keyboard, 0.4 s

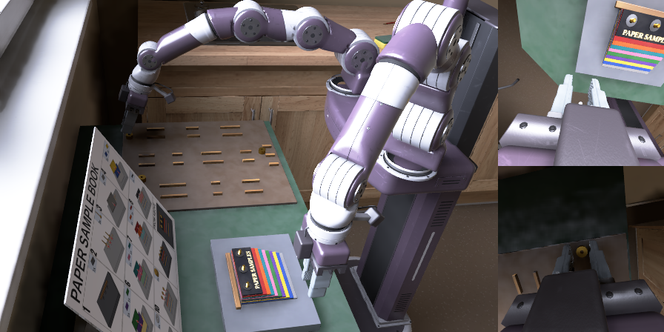R -292 705 1133, -33 94 -6, -19 0 98, 28. L 165 620 527, 0 100 0, -19 0 98, 28. Base. Camera 1555, 5 59 81, 100 -8 0

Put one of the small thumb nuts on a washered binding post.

-
